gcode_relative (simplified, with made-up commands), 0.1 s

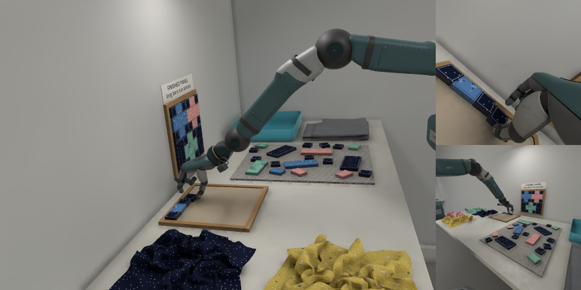R 792 -229 34, 27 -7 -96, 90 -33 27, 25, tips 15 19 124, 15 75 126, 7 43 74. Base. Camera 685 837 518, 0 -95 -30, -99 3 -10

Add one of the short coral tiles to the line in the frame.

G91 G1 X2.3 Y-0.9 Z0.4
